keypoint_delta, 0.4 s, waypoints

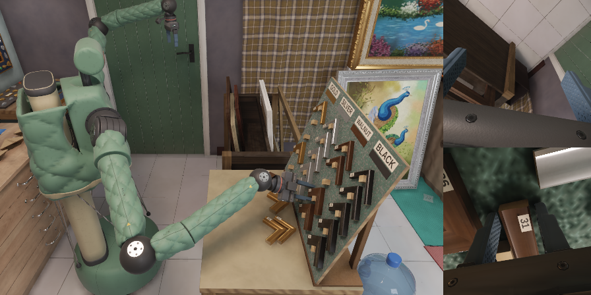R 338 787 907, 95 30 -1, 22 -68 70, 41. L -302 449 1905, 0 100 0, -47 0 88, 110. Base. Camera 1689, 0 54 84, 100 1 0

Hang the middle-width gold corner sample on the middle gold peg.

R488494500499501503499508497 L500500500501500500501500500 B500500500
